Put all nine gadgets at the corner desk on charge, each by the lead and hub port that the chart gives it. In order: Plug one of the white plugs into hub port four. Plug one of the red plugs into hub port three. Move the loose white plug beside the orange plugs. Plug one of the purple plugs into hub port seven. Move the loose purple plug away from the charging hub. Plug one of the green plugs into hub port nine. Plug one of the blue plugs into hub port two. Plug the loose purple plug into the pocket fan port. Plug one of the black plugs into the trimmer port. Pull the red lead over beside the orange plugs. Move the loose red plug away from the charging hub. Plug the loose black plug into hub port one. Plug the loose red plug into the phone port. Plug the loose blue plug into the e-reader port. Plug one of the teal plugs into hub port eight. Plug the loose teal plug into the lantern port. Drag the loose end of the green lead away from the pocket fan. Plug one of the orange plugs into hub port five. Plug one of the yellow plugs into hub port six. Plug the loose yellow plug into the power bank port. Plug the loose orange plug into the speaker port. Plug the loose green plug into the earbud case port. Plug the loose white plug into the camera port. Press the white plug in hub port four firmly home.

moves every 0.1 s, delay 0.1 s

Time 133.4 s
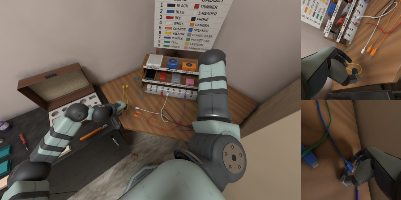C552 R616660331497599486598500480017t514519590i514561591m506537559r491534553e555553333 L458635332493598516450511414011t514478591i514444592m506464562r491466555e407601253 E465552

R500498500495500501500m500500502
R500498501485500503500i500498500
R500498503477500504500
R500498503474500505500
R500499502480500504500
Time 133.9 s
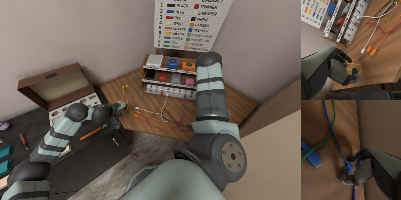C552 R616660332494594468598500480016t514520590i514559591m506537562r491533555e553557334 L458635332493598516450511414011t514478591i514444592m506464562r491466555e407601253 E465552

R500501500490500502500
Rt500502500i500497500
R500500498t500504500i500495500
hold
Rt500503500i500495500
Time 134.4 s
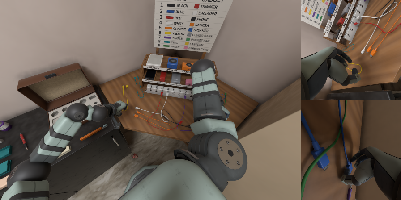C552 R616660332490586451598500480013t514521590i514557591m506537562r491533555e552564336 L458635332493598516450511414011t514478591i514444592m506464562r491466555e407601253 E465552

Rt501502500i501495500
Rt500502500
Rt500502500i500496500
Rt500503500i500496500
Rt500500499i500499499
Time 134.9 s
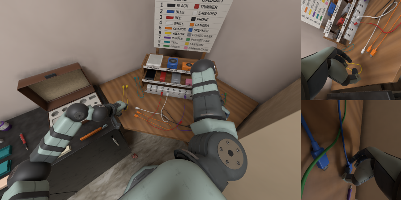C552 R616660332490586451598500480007t514525590i515551591m506537562r491533555e552564336 L458635332493598516450511414011t514478591i514444592m506464562r491466555e407601253 E465552

Rt501502498i501497498m500500497r500501498
Rr500500497
Rt500502500i500497500
Ri500498500m500500497r500500498
Rr500501498
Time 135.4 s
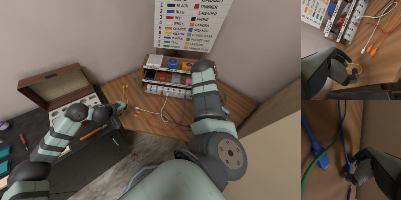C552 R616660332490586451598500480005t515526590i515551591m506537559r491534553e552564336 L458635332493598516450511414011t514478591i514444592m506464562r491466555e407601253 E465552

hold
R499497498t501504498i501496498
R500491498t501508496i501492496m500500499
R500482499t501511495i502490495m500500498r500501498
R500472499t500506497i501494497
